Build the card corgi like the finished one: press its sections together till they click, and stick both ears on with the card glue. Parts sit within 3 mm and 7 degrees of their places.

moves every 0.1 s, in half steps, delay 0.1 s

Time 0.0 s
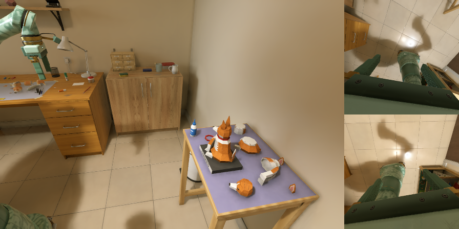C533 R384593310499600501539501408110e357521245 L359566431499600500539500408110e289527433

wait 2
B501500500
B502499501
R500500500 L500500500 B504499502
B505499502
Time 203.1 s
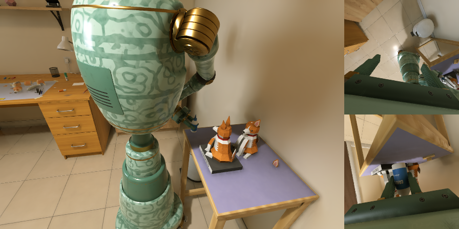C533 R540635435576545453554497584033e545559439 L482566536500600499582500443110e417537524

R592422523536474495500e595420496
R602432528544468495500e599428472
R606440528550464497500
R604444522556462501500
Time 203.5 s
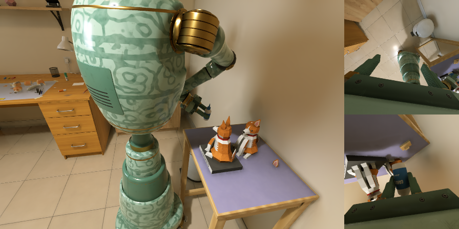C533 R559618440584551480537473589033e566542437 L482566536500600499582500443110e417537524

R597450512555462503500
R591452504555462506500
R576456498552464509500e576446372
R557464489546466511500e559460353
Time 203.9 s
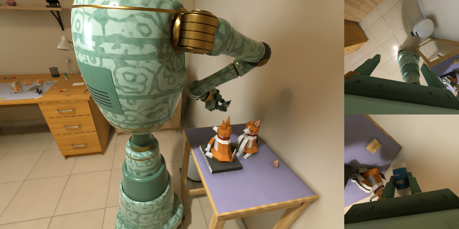C533 R580607443581553526515439577033e589532413 L483566536500600499582500443110e417537524

R545468483541468511500e541480321
R539468475540468513500e518484301
R535468466541466514500e490480294
R528466461539464515500e464476307
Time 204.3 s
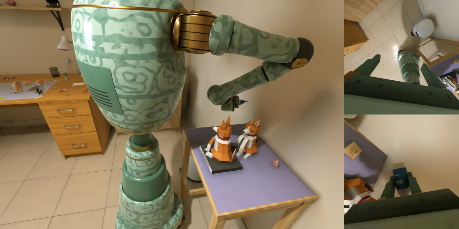C533 R591600440566546560507417556033e598525377 L482566536500600499582500443110e417537524

R520468450536466515500e444474327
R514472439532466516500
R518478424525472514500
R525488414516480511500e444470419 Le500502500
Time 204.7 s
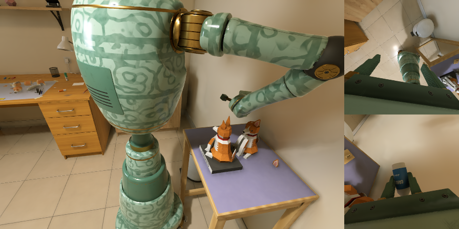C533 R596592430543531585507405531033e587520339 L482566536500600499582500443110e417537524

R527492427508488507500e468470454
R522494456e484478479
R514494479e495488494 Le503500500
hold
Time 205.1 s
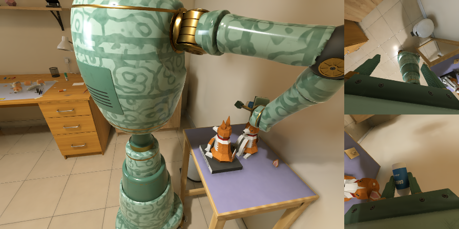C533 R601590415533526591509404524033e579514327 L482566536499600499582500443110e417537524

hold
hold
hold
R493504510503500508500
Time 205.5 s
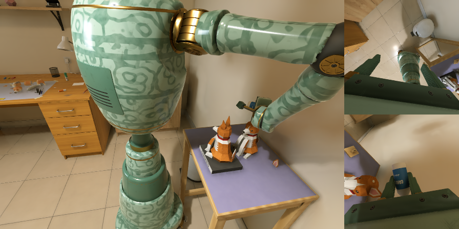C533 R602590414533526591509403524033e578513327 L483566536499600499582500443110e417538524

R486506521506504518500e519508518
R486500528511508532500e520506520
R487492530515512544500e514504515
R490486530517514550500
